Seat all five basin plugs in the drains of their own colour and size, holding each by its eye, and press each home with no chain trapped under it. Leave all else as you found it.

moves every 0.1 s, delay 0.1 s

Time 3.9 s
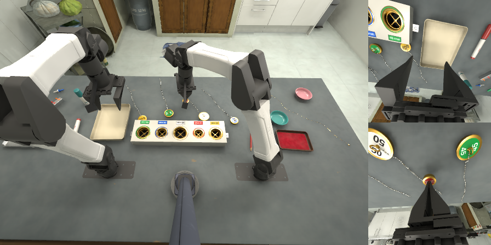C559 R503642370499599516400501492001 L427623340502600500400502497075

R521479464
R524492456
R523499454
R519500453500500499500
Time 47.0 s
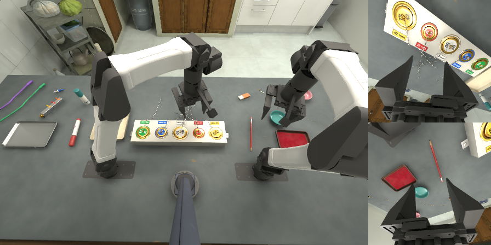C559 R580623327498600496409499542075 L508625337502600498404501471075

L494497502
hold
hold
R490501500500492501460 L488498500
R480503500500485501460 L475497501
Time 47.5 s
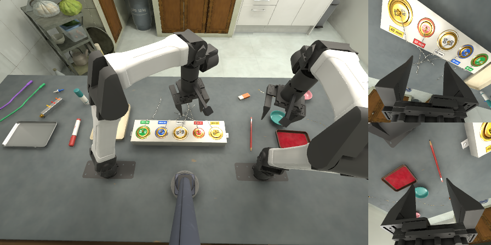C559 R579623327498600497408499539066 L505624337502600498404501472075

R470505499500481500460 L463496502
R464506499500481500478 L458496503501500499500
R460506499500481500500 L455497502
R459507499500482500500 L456497502
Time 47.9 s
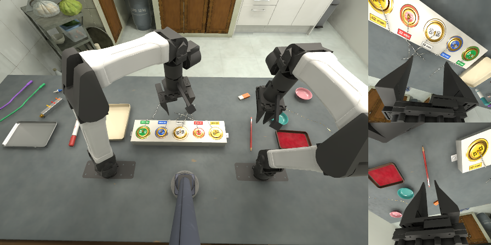C559 R566625327498600497401498513023 L489623338502600499404502471075

R459508498499482499500 L462497502
R459509498499481499500 L471498502501500500500
R460508499500481499500 L484499500
R461507499501482500500
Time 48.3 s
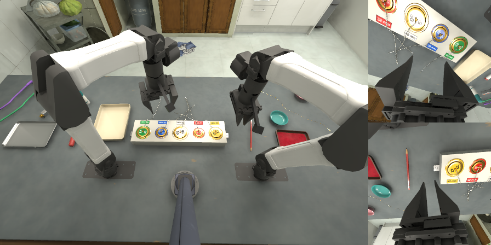C559 R550628326500600495401499486023 L478623339502600499404502471075

R460509500500482500500 L498500500
R463512501500482499500
R473514502500484499500
R484514501500487500500
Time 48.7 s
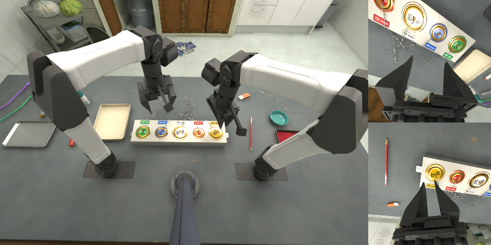C559 R536632326501600495407499463023 L477623339502600499404501471075

R493509501
R498504501501497500500
hold
hold
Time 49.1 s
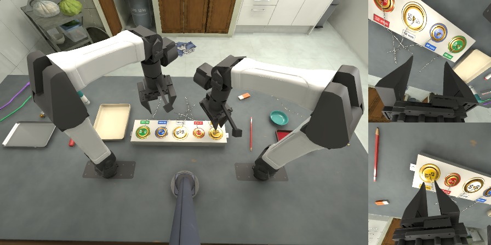C559 R534634327501600496410499457023 L477623339502600499404501471075

hold
R500507499
R500513499
R501516499
R500516500
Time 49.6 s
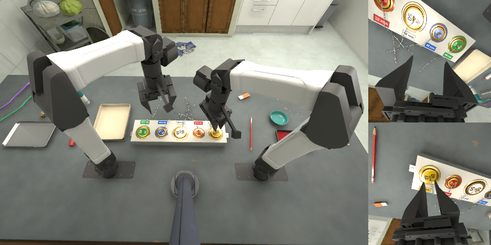C559 R535638327501600496410499457023 L477623339502600499404501471075

R500515500
R501513500
hold
hold
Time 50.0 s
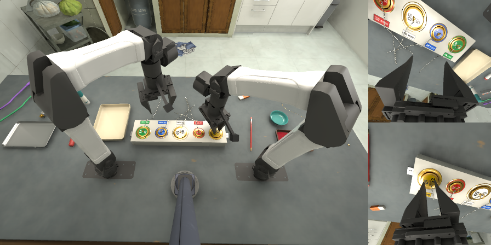C559 R534643327501600496410499457023 L477623339502600499404501471075

R500502500
R500502500500500499477
hold
hold
hold
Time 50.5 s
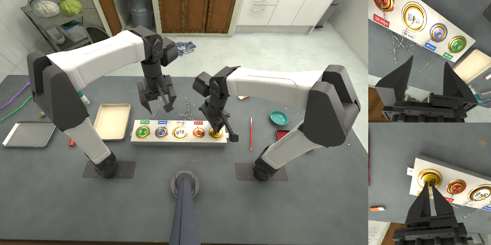C559 R534643327501600496410499457002 L477623339502600499404501471075

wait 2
R501503500
R502507500499500499500
R502512498499500498500
R504517498498500496500
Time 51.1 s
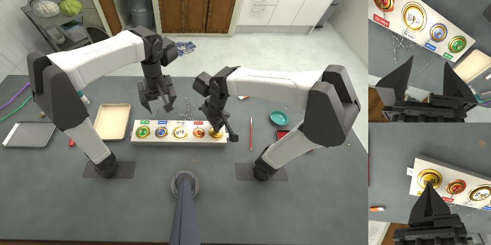C559 R534643327501600496410499457002 L477623339502600499404501471075

R505518498
hold
hold
R504513498498500497500
R503510499499500498500
R502507499
R501504499499500499518
hold
R501504500
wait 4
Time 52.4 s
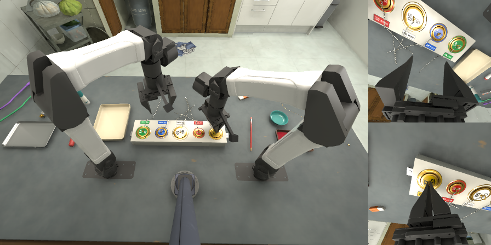C559 R534643327501600496409499458019 L477623339502600499404501471075

hold
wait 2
R501494500500503499500
R501484501500506499540
R503473506500508500540
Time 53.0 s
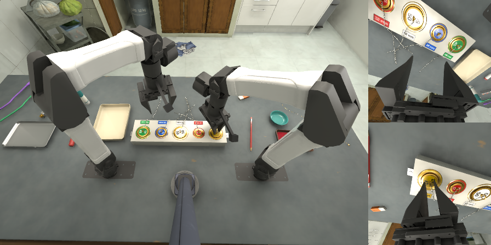C559 R535641326502600495408500461030 L477623339502600499404501471075

R507467512501509501540
R512467519501509501523
R516470522501509501500
R515476520500507501500
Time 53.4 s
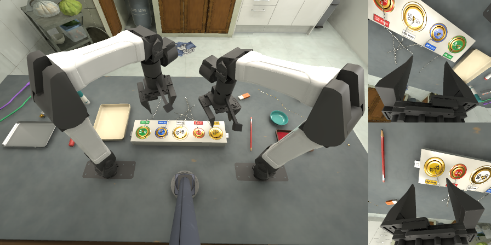C559 R539629333501600496404500473075 L477623339502600499404501471075

R511482515500505500500
R506490509499503500500
hold
hold
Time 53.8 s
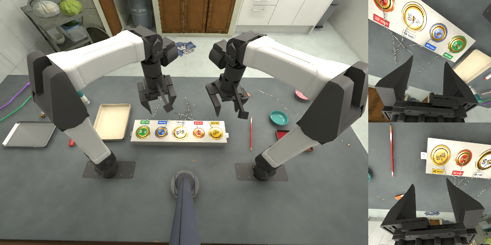C559 R542624337500600496403499478075 L477623339502600499404501471075

hold
hold
hold
hold
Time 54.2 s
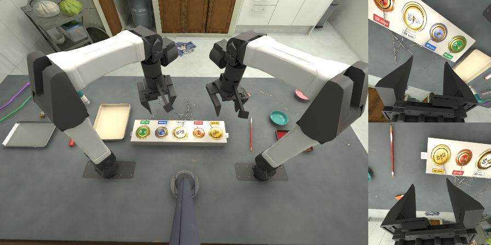C559 R542624337500600496403499478075 L477623339502600499404501471075

hold
hold
hold
hold
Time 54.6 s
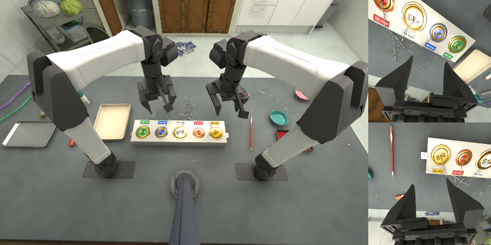C559 R542624337500600496403499478075 L477623339502600499404501471075

done
